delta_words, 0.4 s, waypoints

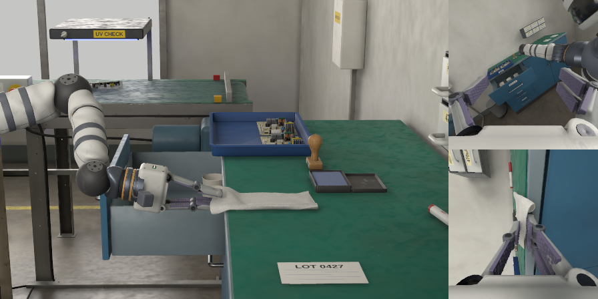R -22 464 1373, 98 18 2, -18 98 0, 12. L -825 232 1779, 93 11 -34, -35 41 -84, 120. Camera 1322, 0 26 97, 100 0 0

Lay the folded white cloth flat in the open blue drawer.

R right 5 down 3 tipaway 0 close 6
